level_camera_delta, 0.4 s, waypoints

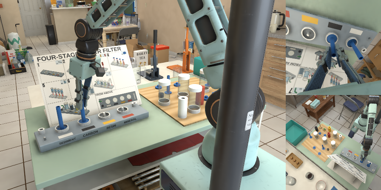R -239 363 786, -23 97 11, -46 -1 -89, 14. Base. Camera 483, -1 39 92, 100 2 0

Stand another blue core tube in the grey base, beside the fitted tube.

R500506500500500500493 B500500500
